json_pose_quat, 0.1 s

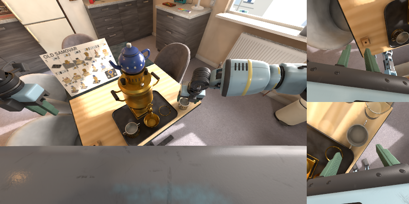R 503 -197 891, 20 -3 -98, -16 -99 0, 88. L 334 384 1051, 0 0 -100, 1 -100 0, 34. Base. Head 0 54. Camera 146 0 1376, 58 0 -81, 0 -100 0
{"right": {"position": [0.503, -0.197, 0.891], "rotation": [0.007, 0.991, -0.082, 0.104], "gripper": 0.088}, "left": {"position": [0.334, 0.384, 1.051], "rotation": [0.002, 1.000, 0.007, 0.000], "gripper": 0.034}, "base": [0.000, 0.000, 0.000], "head": [-0.001, 0.950]}

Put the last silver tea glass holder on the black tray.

{"right": {"position": [0.527, -0.206, 0.864], "rotation": [0.008, 0.991, -0.082, 0.106]}, "left": {"rotation": [0.002, 1.000, 0.008, 0.000]}}
